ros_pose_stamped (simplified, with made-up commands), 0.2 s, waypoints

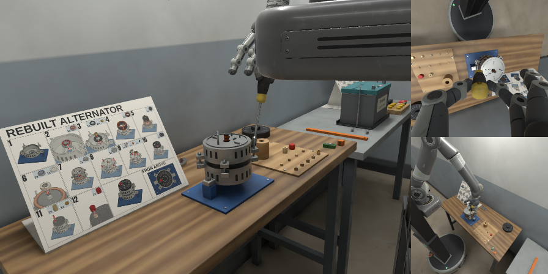R 305 -323 314, 10 27 -96, 40 87 29, 25, tips 0 -25 174, 30 95 176, 0 23 176, -30 94 177. Base. Camera 21 530 433, 47 -82 -31, -88 -48 -7
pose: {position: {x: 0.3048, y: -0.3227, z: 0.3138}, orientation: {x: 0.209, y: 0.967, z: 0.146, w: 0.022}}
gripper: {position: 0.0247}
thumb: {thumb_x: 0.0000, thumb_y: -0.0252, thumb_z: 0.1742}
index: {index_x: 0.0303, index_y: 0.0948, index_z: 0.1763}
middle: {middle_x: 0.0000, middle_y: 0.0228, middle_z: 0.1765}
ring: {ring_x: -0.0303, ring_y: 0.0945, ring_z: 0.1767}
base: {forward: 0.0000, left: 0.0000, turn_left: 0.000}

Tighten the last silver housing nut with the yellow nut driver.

pose: {position: {x: 0.3088, y: -0.3091, z: 0.3188}, orientation: {x: 0.209, y: 0.967, z: 0.146, w: 0.022}}
gripper: {position: 0.0103}
thumb: {thumb_x: 0.0000, thumb_y: 0.0043, thumb_z: 0.1606}
index: {index_x: 0.0303, index_y: 0.0954, index_z: 0.1760}
middle: {middle_x: 0.0000, middle_y: -0.0231, middle_z: 0.1504}
ring: {ring_x: -0.0303, ring_y: 0.0952, ring_z: 0.1759}
base: {forward: 0.0000, left: -0.0001, turn_left: 0.000}
